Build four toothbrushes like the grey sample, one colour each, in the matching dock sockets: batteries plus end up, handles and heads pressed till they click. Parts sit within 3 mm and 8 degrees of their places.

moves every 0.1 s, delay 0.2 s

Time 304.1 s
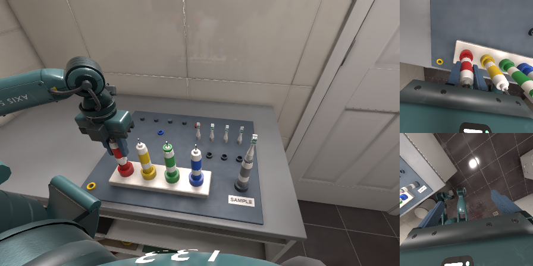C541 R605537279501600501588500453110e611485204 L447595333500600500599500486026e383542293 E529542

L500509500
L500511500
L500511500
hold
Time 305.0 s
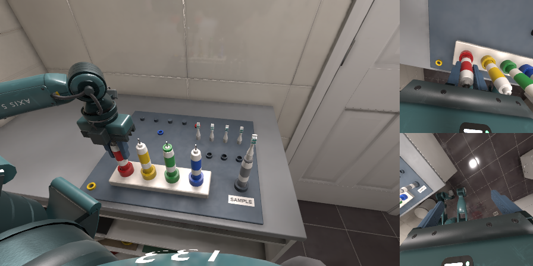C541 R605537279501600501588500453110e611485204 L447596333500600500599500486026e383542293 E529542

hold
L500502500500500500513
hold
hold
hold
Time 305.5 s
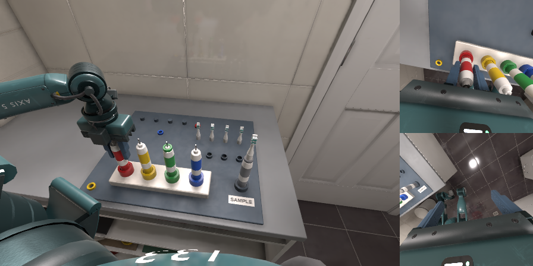C541 R605537279501600501588500453110e611485204 L447596332500600500599500486038e383542293 E529542

L500495500
L500488500
L500477500
L500466500
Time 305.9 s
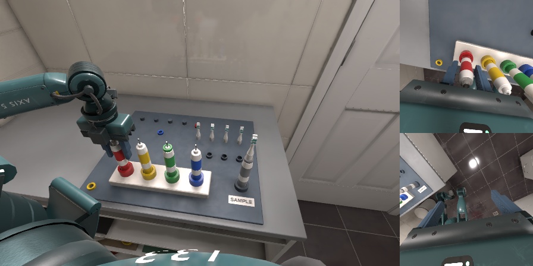C541 R605537279501600501588500453110e611485204 L447594332500600500599500486039e383542293 E529542

L501463501
L501469504
L504482512499500500497
L508497524499500500497
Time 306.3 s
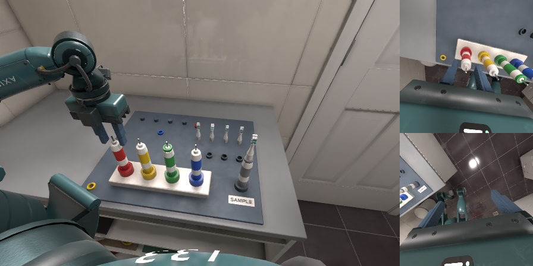C541 R605537279501600501588500453110e611485204 L447579333500600500599500486039e384541295 E529542

L512509534
L514517540
L514521542
L514524541e521492525
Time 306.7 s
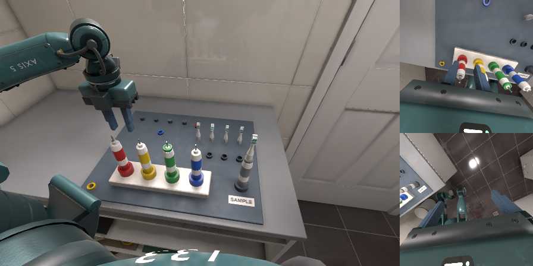C541 R605537279501600501588500453110e611485204 L453583349500600499599500486036e390537306 E529542

L513526540e521493524
L513526541e524493524
L513529539e525499524
L513529538e527502523
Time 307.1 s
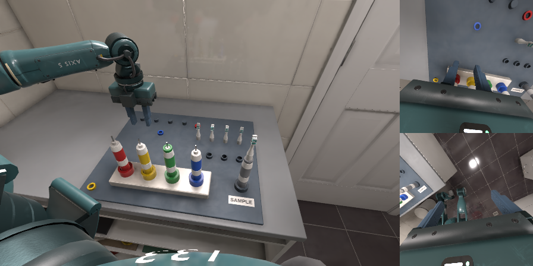C541 R605537279501600501588500453110e611485204 L458593364500600498599500486036e400534317 E529542

L511531534e526503520
L509530529
L506526519
L503519509
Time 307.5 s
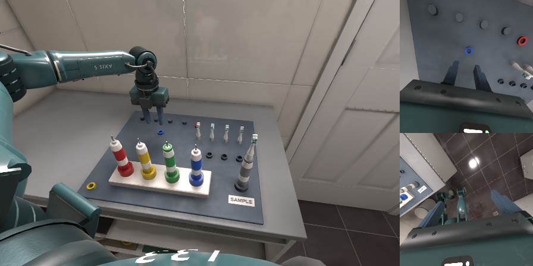C541 R605537279501600501588500453110e611485204 L463605379500600499599500486036e412535326 E529542

L501511503
L500505500501500500500
hold
hold
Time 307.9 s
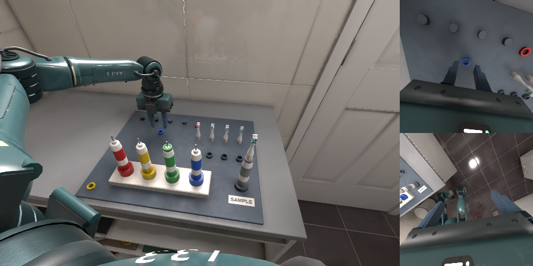C541 R605537279501600501588500453110e611485204 L464611382500600499599500486036e414537328 E529542

hold
hold
L500505500
L499511500
L499514500
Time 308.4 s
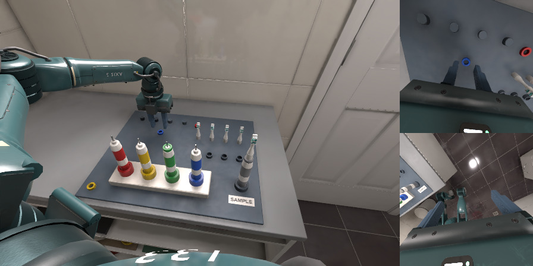C541 R605537279501600501588500453110e611485204 L464612382500600500599500486036e414538328 E529542

L500514500
L500511500
L500508500
L500505500
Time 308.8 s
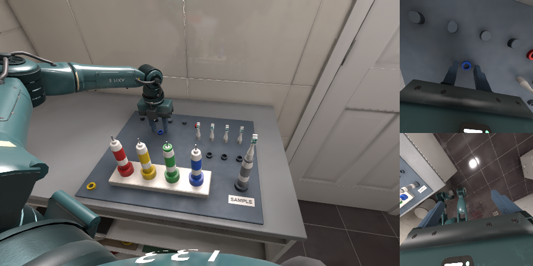C541 R605537279501600501588500453110e611485204 L463617381500600500599500486036e415539329 E529542

hold
hold
L500500500500500500464
hold
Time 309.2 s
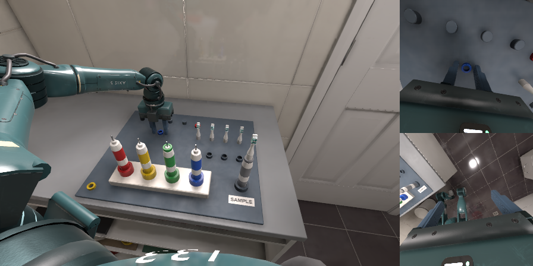C541 R605537279501600501588500453110e611485204 L463619382500600500599500486035e415540329 E529542

hold
hold
hold
hold
